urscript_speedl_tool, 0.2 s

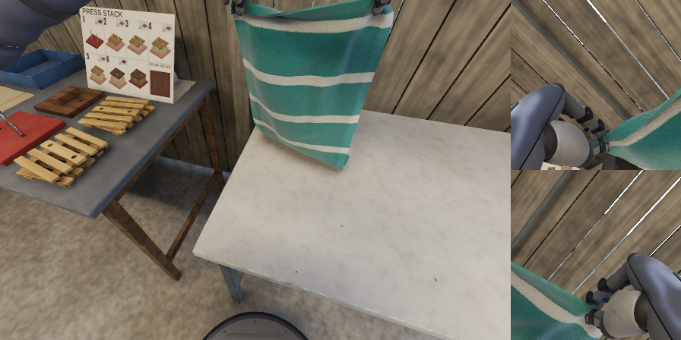R 188 74 419, 6 83 55, 1 -55 83, 0, tips 11 37 125, 24 47 125, 7 53 127, -10 43 56, -22 42 51. L -24 82 455, 6 84 54, -19 54 -82, 0, tips 15 -37 125, 22 -51 126, 9 -53 127, -13 -47 121, -28 -49 109. Base. Head 0 49. Camera 486, 0 75 66, 100 0 0

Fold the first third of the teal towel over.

speedl(in_tool([0.036, 0.091, -0.101, -0.23, 0.07, -0.08]), a=5) # right
rq_move(255) # right
set_thumb([0.000, 0.000, 0.000]) # right
set_index([0.000, 0.000, 0.000]) # right
set_middle([0.000, 0.000, 0.000]) # right
set_ring([0.000, 0.000, 0.000]) # right
set_little([0.000, 0.000, 0.000]) # right
speedl(in_tool([-0.053, -0.058, -0.128, 0.26, -0.08, -0.10]), a=5) # left
rq_move(255) # left
set_thumb([0.000, 0.000, 0.000]) # left
set_index([0.000, 0.000, 0.000]) # left
set_middle([0.000, 0.000, 0.000]) # left
set_ring([0.000, 0.000, 0.000]) # left
set_little([0.000, 0.000, 0.000]) # left
set_base([0.000, 0.000, 0.00])
set_head([0.00, 0.00])
